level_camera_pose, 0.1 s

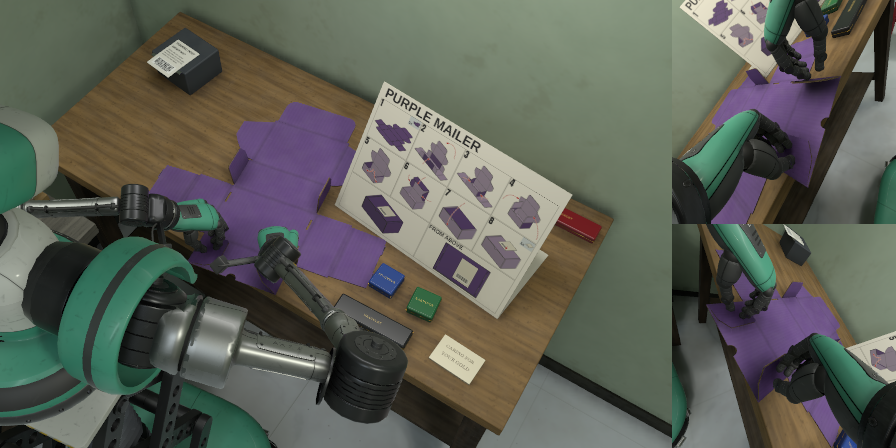R -129 1254 713, 1 100 -1, -14 1 99, 10, tips 15 34 124, 21 58 125, 4 60 125, -12 60 122, -28 62 109. L -265 1279 775, 2 100 1, -91 2 -42, 10, tips 15 -34 125, 21 -59 126, 4 -60 125, -12 -60 122, -27 -62 109. Base. Camera 2103, 0 84 54, 100 0 0
R468813428501600499486501599010t500500500i500500500m500500500r500500500l500500500 L434820444502600501409502458010t500500500i500500500m500500500r500500500l500500500 B500500500

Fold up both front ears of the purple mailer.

R464817431501600499472501596011i500502500r500501500 L434822444501600500410501457020i502481502m500499500
